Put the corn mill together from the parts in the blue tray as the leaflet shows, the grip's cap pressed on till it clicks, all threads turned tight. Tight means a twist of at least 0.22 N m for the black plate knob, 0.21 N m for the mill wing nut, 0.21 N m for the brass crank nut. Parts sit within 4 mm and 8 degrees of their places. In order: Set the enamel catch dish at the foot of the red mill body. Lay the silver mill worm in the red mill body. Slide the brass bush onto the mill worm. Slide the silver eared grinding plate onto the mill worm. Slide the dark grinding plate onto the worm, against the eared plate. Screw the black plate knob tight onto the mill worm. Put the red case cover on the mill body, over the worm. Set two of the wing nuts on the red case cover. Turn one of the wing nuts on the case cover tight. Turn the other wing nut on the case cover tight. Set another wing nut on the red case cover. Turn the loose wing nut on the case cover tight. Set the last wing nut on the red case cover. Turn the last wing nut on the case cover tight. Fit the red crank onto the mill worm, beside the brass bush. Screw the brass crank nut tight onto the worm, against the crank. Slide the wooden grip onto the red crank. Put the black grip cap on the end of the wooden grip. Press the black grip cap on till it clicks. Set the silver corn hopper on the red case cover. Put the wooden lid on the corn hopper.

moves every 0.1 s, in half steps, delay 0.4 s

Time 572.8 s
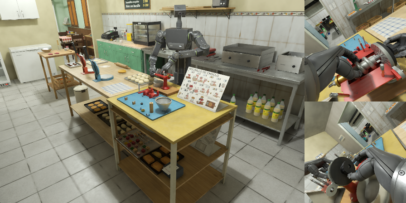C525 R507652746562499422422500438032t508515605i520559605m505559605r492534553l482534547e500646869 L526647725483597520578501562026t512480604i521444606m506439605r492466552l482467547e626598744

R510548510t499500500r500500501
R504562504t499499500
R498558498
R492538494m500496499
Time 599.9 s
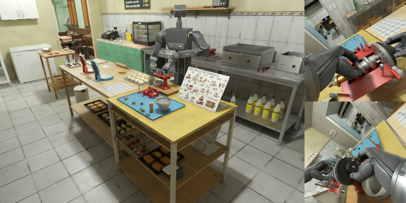C525 R510651746562499421425528440024t506521604i521559605m504558605r492534548l482535543e501646870 L526647725483597520578501562024t512478604i521445606m506439605r492465550l482466545e626598744

Rt513531487m500484493 Lt505489497i497511496m499511496l500500501
Lt503493499i498508498m500508498r500501501
R502500504502498498500 Lr500501502l500501502
R502500504510500488500
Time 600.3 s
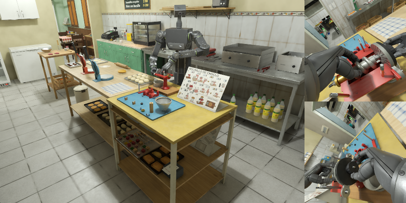C525 R510651746562499421427537443024t504522603i521558605m504558605r492535547l482535543e501646869 L526647725483597520578501562024t513478604i521445606m506439606r492465550l482466545e626598744

R502500504517500477500t513532487i496483494r499501500 Lt504490498i497510497m500509497
R502500504525500469500
R502500504527498469500 Lt504488497i497512496m500511496
R502500504521498477500t515532487
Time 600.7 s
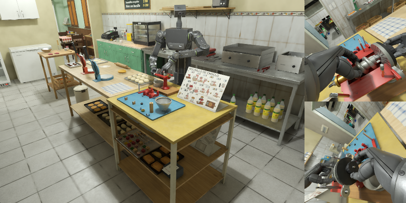C525 R510651746562499421428538443024t505522603i522558605m505558605r492535547l482535543e501646869 L526647725483597520578501562025t512479604i521444607m506439606r492465551l482466546e626598744

Lt504486497i497514496m500512496
R502500504504500494500
Lt504484496i497515496m499513496r500500499
Rt516532487i496482494 Lt504483495i497516495l501499499
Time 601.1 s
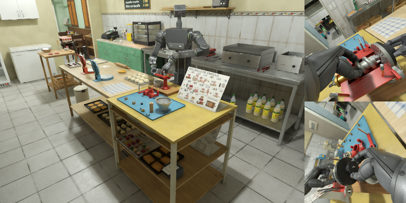C525 R510651747562500421435556449023t505522603i521558605m505558605r491536547l482535543e500646868 L526647725483597520578501562025t513479604i521443607m506439606r492466552l482467547e626597744

Lt504482495m499514495
R502498502506500494500t516532486 Lt504481494i496517494m500515494
R502498502515500481500e486494489
R502498502523500473500 Lt504479494i496518494m500516494
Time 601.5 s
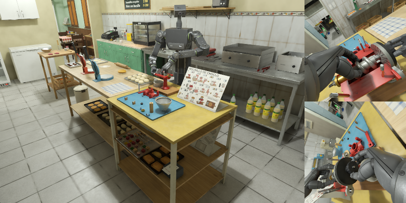C525 R510651747562500421437560450024t506522604i521558605m505558605r491536547l482535543e500646868 L526647725483597520578501562025t513478604i521444607m506439606r492466551l482467547e626597744

R502498502527500467500t517533486
R500498502525500471500 Lt505478493i496520493m500517493r499499499l500500499
Lt505477492m500518492
R500498502508498490500 Lt505476491i496521492m500519492
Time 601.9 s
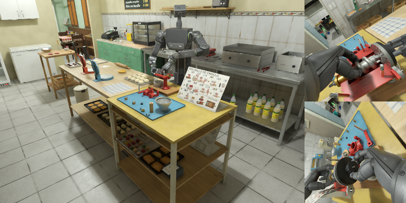C525 R510651747562500421440565453024t507521604i521558605m505557605r491536547l482535543e499646867 L526647725484597520578500562024t513478604i521443607m505439606r492466551l482466546e626597744

hold
Rt518533485i496481493m499485494 Lt505474490i496523491m499520491r500500499
R502498502502500498500
Lt505472490i496524491m499521491l500500499
